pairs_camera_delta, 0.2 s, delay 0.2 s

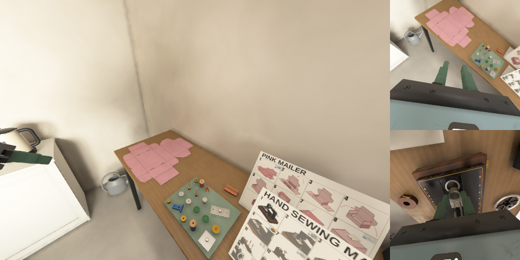R 609 521 212, 15 94 31, 71 -32 63, 29. L -400 73 332, 18 35 92, 97 11 -23, 30. Base. Camera 1463, 0 -89 -45

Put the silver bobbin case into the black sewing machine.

R: position x=-2 y=+13 z=+5 rotation rx=-0.5 ry=+0.0 rz=+0.0 grip=-4
